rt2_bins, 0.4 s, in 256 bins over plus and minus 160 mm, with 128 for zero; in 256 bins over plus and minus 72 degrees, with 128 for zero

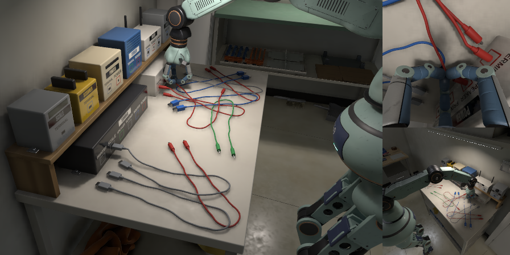R 654 -197 22, 7 0 -100, 100 0 7, 2, tips 0 -11 131, 8 3 131, -8 1 131. Base. Camera 324 915 565, 19 -82 -54, -97 -25 4

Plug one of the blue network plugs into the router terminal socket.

0 128 128 128 128 128 128 215 128 127 128 129 129 128 127 129 128 128 128 128
